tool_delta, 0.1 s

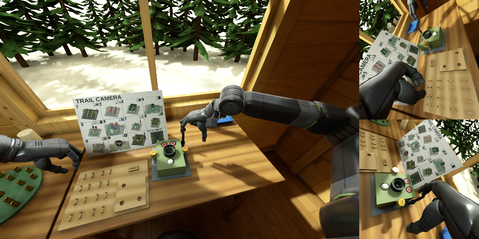R 62 391 360, 1 100 -1, -84 1 54, 83, tips 15 -3 124, 24 96 126, 6 96 126, -10 41 63, -21 39 57. L -362 390 209, 0 100 0, -73 0 -68, 13, tips 15 -33 125, 24 -61 126, 7 -61 126, -10 -41 66, -22 -39 59. Base. Camera 562, 1 65 76, 100 -1 0

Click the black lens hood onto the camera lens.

R472471492500500485499t500500500i500500500m500500500r500500502l500500501 L500500500500500500499t500500500m500500500r500500499l500500500 B500500500
